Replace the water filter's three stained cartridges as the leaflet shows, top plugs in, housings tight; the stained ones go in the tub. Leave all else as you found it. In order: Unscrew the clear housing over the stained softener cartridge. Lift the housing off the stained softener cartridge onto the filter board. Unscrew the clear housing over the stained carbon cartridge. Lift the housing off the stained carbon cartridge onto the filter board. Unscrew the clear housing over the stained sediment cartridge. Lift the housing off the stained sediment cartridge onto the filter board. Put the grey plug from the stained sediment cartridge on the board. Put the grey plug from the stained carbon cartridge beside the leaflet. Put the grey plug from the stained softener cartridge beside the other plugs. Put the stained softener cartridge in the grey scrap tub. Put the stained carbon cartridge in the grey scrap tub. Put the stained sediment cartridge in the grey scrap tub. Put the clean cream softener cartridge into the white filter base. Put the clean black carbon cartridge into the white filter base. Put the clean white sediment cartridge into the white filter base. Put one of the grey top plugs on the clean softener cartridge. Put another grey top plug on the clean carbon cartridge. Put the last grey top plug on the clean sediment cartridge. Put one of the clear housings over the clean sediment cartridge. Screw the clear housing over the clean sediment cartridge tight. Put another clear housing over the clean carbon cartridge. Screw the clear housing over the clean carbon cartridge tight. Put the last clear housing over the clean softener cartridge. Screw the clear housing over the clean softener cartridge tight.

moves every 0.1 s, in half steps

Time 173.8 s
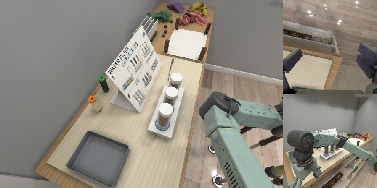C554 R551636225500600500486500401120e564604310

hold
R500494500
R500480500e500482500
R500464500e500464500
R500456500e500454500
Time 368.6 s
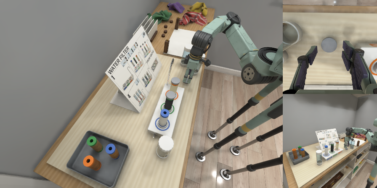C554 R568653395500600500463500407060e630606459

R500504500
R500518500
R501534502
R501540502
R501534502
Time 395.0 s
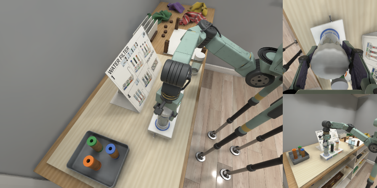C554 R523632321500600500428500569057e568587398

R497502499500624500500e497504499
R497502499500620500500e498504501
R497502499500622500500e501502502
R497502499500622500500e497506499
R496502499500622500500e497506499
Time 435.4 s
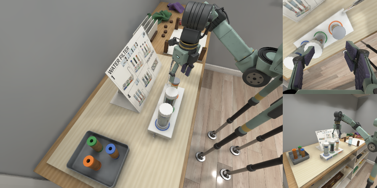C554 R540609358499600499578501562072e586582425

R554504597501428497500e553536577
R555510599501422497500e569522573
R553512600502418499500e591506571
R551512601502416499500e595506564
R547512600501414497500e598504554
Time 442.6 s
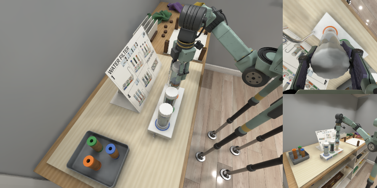C554 R540616365500600500534500406057e589587432

R500566500
R500564500
R500550500
R500536500e503512508
R502522499
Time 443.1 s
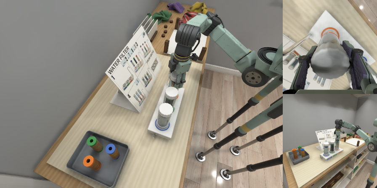C554 R540630365500600500534500406057e589595436

R500514500
R500508500
hold
hold
R501508502500546500500
R503508501500592500500
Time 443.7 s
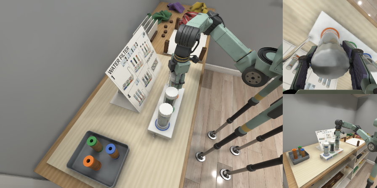C554 R540631365500600500513500401057e590594436

R503506501500612500500
R501502502500616500500e518468498
R501502502500614500500e513480500
R501502504500612500500e503498501
R501502504500612500500e504494501
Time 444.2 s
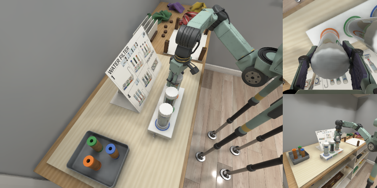C554 R540631365500600500420500440057e594587436

R499502503500614500500e502498499
R498502501500612500500e496508501
R499502498500614500500e498504501
R501502497500614500500e496504501
R501502497498614501500e501500502
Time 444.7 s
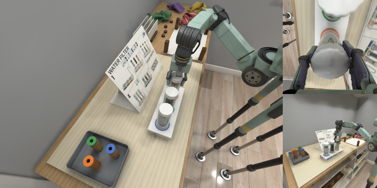C554 R541631365500600500407500538057e594587436

R502502499498614501500e501502502
R502502499500612500500e504496501
R500502500500612500500e502496499
R498502501500614500500e500500500
R497502499500612500500e496504499
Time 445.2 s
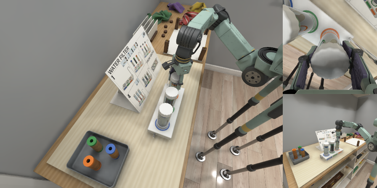C554 R541631365500600500486500599057e594587436

R497502497498612501500e493508498
R497502497498614501500e493508498
R497502497498614501500e499500498
R497502497498614501500e498504501
R496502499498614501500e502496499
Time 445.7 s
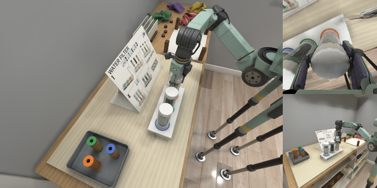C554 R541631365500600501579499562057e593587436

R496502499498612501500e501500502
R496502499498606501500e504494501
R496502501498566501500
hold
R498502501501504502500
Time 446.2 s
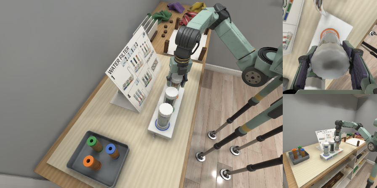C554 R541631364501600500600499506057e594585435

hold
hold
R498502501501498502512
hold
hold
